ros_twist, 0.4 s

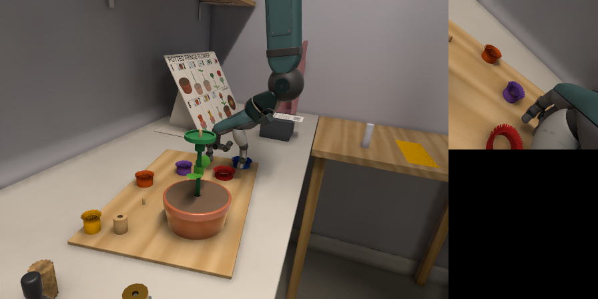R 461 165 832, 3 1 -100, 94 35 3, 44, tips 15 7 124, 15 87 126, 6 44 75. Camera 9 661 1130, 63 -68 -37, -71 -70 7

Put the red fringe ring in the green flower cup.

twist: {linear: {x: -0.001, y: 0.000, z: -0.046}, angular: {x: 0.00, y: 0.00, z: 0.00}}
gripper: {position: 0.043}
thumb: {thumb_x: 0.000, thumb_y: 0.000, thumb_z: 0.000}
index: {index_x: 0.000, index_y: 0.000, index_z: 0.000}
middle: {middle_x: 0.000, middle_y: 0.000, middle_z: 0.000}
